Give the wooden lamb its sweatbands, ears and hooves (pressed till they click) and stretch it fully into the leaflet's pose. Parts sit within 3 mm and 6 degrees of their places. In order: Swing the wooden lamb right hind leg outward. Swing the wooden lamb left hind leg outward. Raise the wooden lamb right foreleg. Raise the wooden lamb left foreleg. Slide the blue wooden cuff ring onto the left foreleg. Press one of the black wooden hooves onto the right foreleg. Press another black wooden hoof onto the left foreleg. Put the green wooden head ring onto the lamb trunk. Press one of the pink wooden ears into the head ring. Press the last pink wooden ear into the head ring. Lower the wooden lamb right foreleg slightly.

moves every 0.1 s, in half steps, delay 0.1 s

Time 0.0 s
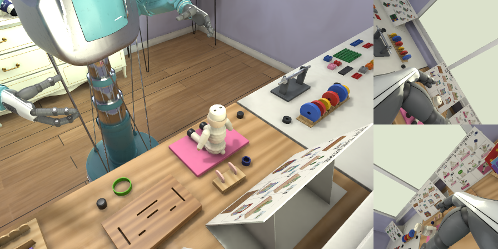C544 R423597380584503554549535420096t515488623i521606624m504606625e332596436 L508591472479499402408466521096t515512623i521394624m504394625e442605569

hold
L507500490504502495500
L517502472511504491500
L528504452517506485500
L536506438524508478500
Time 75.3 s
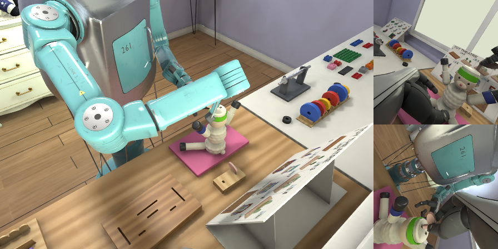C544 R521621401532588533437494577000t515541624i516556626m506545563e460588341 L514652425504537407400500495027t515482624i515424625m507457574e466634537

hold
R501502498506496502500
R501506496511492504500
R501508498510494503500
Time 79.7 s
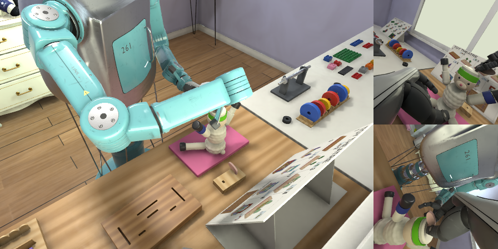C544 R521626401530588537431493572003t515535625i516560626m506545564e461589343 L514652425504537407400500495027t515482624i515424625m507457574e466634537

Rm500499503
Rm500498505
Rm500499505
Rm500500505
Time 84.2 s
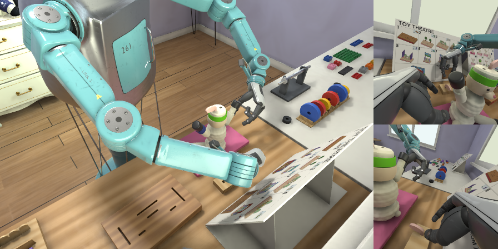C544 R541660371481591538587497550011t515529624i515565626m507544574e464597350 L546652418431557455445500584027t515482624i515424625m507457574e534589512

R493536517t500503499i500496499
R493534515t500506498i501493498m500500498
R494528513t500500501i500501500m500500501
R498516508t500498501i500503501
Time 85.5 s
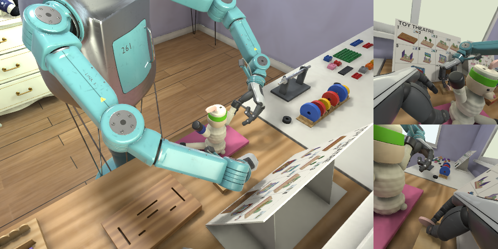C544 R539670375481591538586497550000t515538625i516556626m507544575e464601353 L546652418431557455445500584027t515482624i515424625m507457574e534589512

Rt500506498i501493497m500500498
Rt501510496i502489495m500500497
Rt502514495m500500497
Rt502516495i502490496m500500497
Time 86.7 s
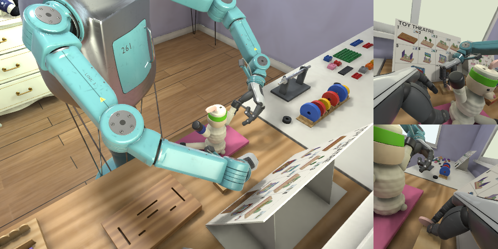C544 R539668375481591538587497550000t515539624i516555626m507544566e463601351 L546652418431557455445500584027t515482624i515424625m507457574e534589512

R502460501500502500500
R511448504500512500500m500501498
R520438510502526501500
R525434514502534501500e478464464
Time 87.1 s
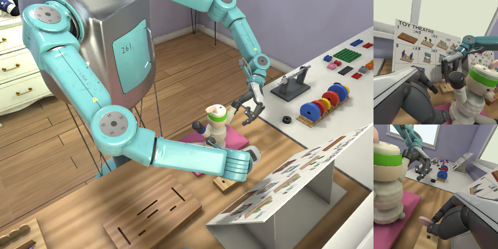C544 R541658376483591539589498545000t515539624i516555626m507545563e459596345 L546652418431557455445500584027t515482624i515424625m507457574e534589512

R527432515502536501500
R527432515502538501500
R529432515503538499500
R529432515503538499500
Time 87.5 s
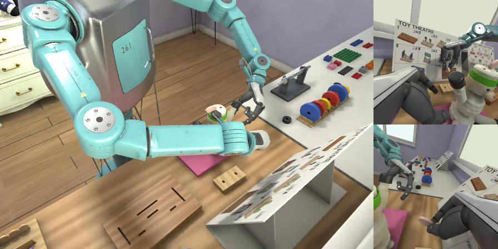C544 R547644379494590542598498519000t515539624i516555626m507545563e457587339 L546652418431557455445500584027t515482624i515424625m507457574e534589511

R529432515502538501500
R528432517502538501500
R526432517502538501500
R522436517502538501500e515462500
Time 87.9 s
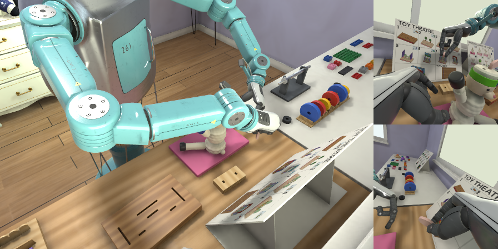C544 R553629383507590543600497491000t515539624i516555626m507545563e459579338 L546652418431557455445500584027t515482624i515424625m507457574e534589511

R517442520502540501500
R498456527502540501500
R478470531503538499500
R458484535503538499500
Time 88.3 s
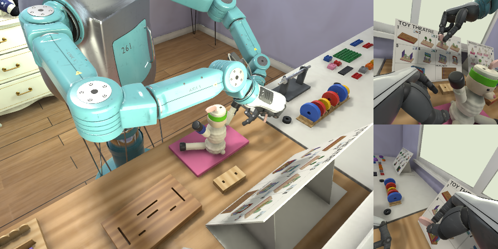C544 R556619387517590541594498466000t515539624i516555626m507545563e461575338 L546652418431557455445500584027t515482624i515424625m507457574e534589512

R444494539502538501500
R436500543502538501500
R434502544502538501500e515512513
R434502544502538501500e524512522
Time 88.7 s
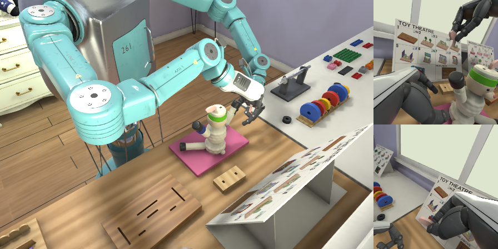C544 R543617396530589535579497439000t515539624i516555626m507545563e461578339 L546652418431557455445500584027t515482624i515424625m507457574e534589512

R436502543500538500500e534516532
R439504539500536500500e538520539
R445508535502532501500e537520541
R465520525501520503500
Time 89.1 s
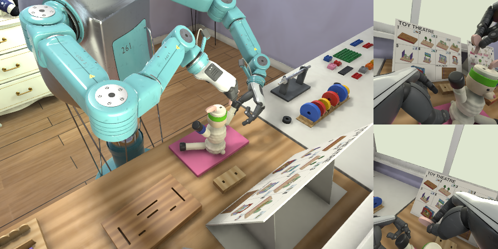C544 R532616403539588527562497421000t515539624i516555626m507545563e467580344 L546652418431557455445500584027t515482624i515424625m507457574e534589512

R484528512499508504500
R495522503
hold
hold
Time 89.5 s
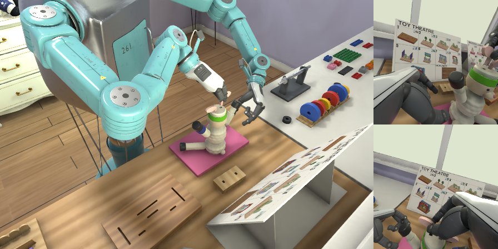C544 R527620406541588524554498416000t515539624i516555626m507545563e469584348 L546652418431557455445500584027t515482624i515424625m507457574e534589512

hold
R500508500498502499500
R499514502495502496500
R499516502
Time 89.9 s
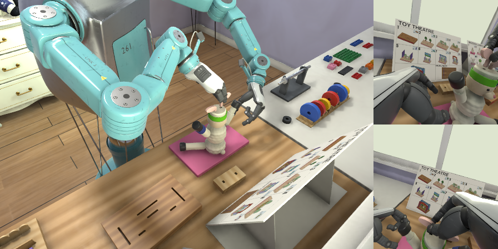C544 R527622406542588522554496416000t515539624i516555626m507545563e470585349 L546652418431557455445500584027t515482624i515424625m507457574e534589512

R500512500
R500508500
hold
hold
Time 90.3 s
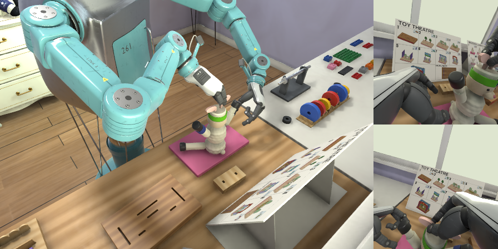C544 R527624406542588521554495416000t515539624i516555626m507545563e470586349 L546652418431557455445500584027t515482624i515424625m507457574e534589512

hold
R500504500
R500508500
R500508500
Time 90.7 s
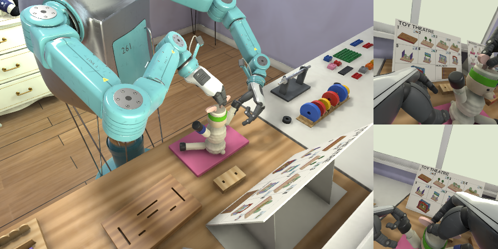C544 R527625406542588521554495416000t515539624i516555626m507545563e470586349 L546652418431557455445500584027t515482624i515424625m507457574e534589512

R500508500
hold
hold
Rt501510497i502489496
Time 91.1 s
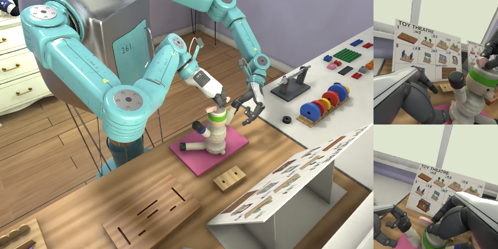C544 R527626406542588521554495416000t515539624i516555626m507545563e469587349 L546652418431557455445500584027t515482624i515424625m507457574e534589512

Rt501503499i501496499
Rt500499500i500501500
Rt500499500i500501500
Rt500498500i500502500
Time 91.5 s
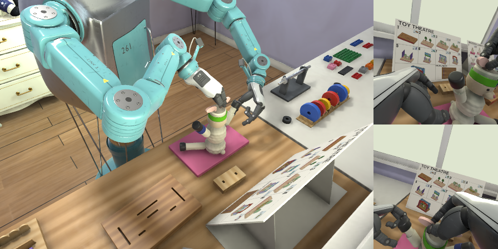C544 R527626406542588521554495416000t515538625i516556626m507545563e469587349 L546652418431557455445500584027t515482624i515424625m507457574e534589512

Rt500498500i499502500
Rt500495499i499506499m500500502
Rt500495500m500501504
Rt500497500i500504499m500500505
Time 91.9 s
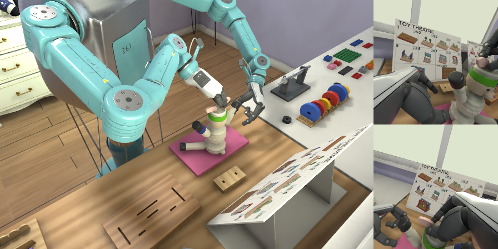C544 R527626406542588521554495416005t515533624i515560626m507545565e469587349 L546652418431557455445500584027t515482624i515424625m507457574e534589512

Rm500498508
Rm500497505
Rm499500503
Ri500499500m499500502
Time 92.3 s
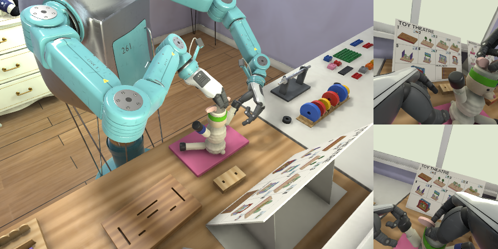C544 R527626406542588521554495416006t515532625i516562625m506544571e469587349 L546652418431557455445500584027t515482624i515424625m507457574e534589512

Rm500500502
Rm500500502
R500498500t500497500i499503500m500500502 L501500498500498500500
R495484496t500496500i499504500 L501498496500490500500
R488468492 L502496494500480500500
R483454488e496472486 L500494494500472500500
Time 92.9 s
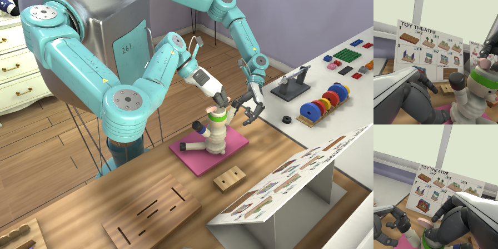C544 R526623406542588521553495416010t515529625i515564625m506543575e469587349 L546651417434557452441500581027t515482624i515424625m507457574e534589512

R488450486501500498500t500498500i500502500 L501492492500468500500
R510466476507494492500t500493500i500508500 L503492490500466500500
R534488465515488486500t500489500i500511500 L503494490500466500500
R554502454520486483500 L501494492500470500500
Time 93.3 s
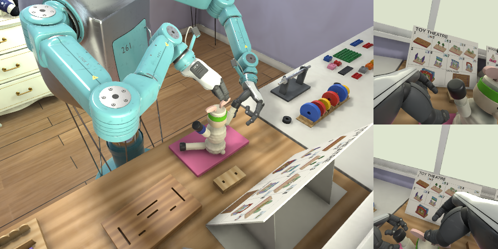C544 R527615402545586526556496417017t515525625i515569625m506543575e466582344 L547650415447557438424500565027t515482624i515424625m507457574e534588519

R564506451521484479500i500505500e436502457 L500494494500476500500
R566506450522482478500
R564508449522482478500 L501500498498496499500
R564508449521482479500
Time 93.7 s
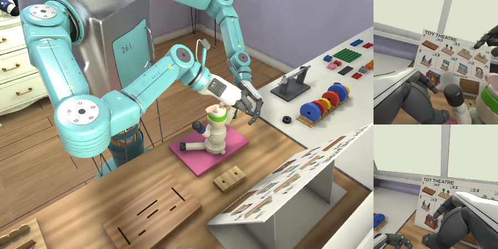C544 R540616392552573544565500424028t515518625i515576625m506543575e453582335 L548649413456557431416500554027t515482624i515424625m507457574e533590522

R563508453521484479500 L502500501500500500500
R550506461516486482500e485506495
R536504472511490487500e494502498 L500500500
R519502485507496492500
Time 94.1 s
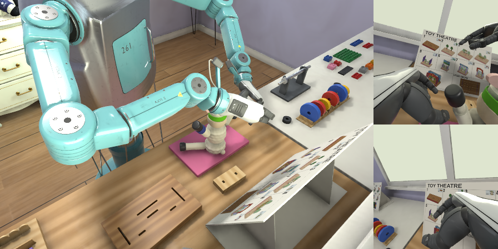C544 R552617384555560559573500432028t515517625i515576625m506543575e447584333 L548649413456557431415500553027t515482624i515424625m507457574e532591522

hold
hold
hold
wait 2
R501502503
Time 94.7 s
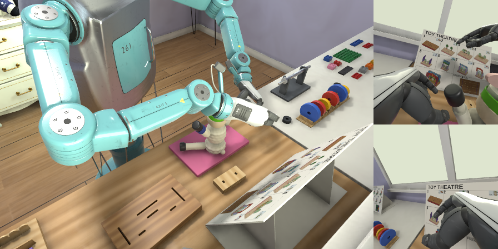C544 R554617383556557560574500432028t515517625i515576625m506543575e447585333 L548649413456557431415500553027t515482624i515424625m507457574e532591522

hold
hold
hold
L493494496
L486488491
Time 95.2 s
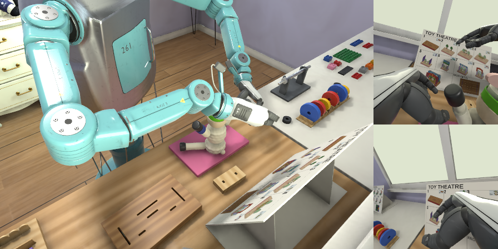C544 R554617383556557560574500432028t515517625i515576625m506543575e447585333 L548649413456557431415500553027t515482624i515424625m507457574e532591522

L485484489
L485482487
L483482486
L481482486t503501500
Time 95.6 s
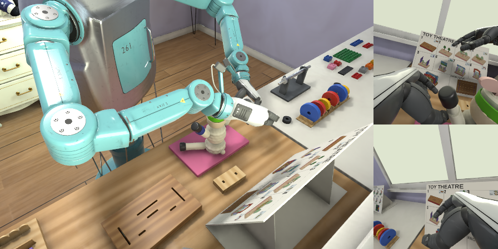C544 R554617383556557560574500432028t515517625i515576625m506543575e447585333 L545645411456557431415500553027t513482624i515424625m507457574e534588521

L481484486
L481486486t504501501
L485490489t504502501
L488492490
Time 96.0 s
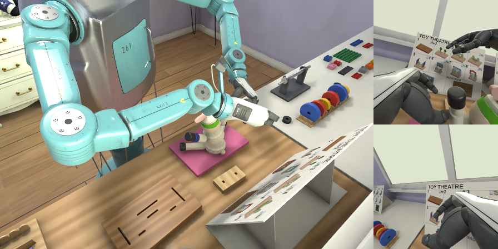C544 R554617383556557560574500432028t515517625i515576625m506543575e447585333 L541642408456557431415500553027t514482624i515424625m507457574e534587520

L490494493
L492494493
L493496496
Lt504502500
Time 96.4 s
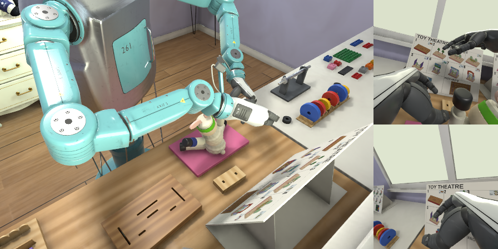C544 R554617383556557560574500432028t515517625i515576625m506543575e447585333 L540641407456558431415500553027t514482624i515424625m507457574e535586519

hold
hold
L506494508t505502500
L515490517t506503500
L526488525
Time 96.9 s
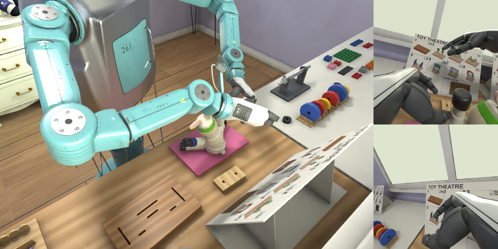C544 R554617383556557560574500432028t515517625i515576625m506543575e447585333 L540640408456557431416500554028t517483624i515424625m507457574e535585521

L536490524t498500500
R500500500 L553494513t497498500
L565498500t497498500
L574498492
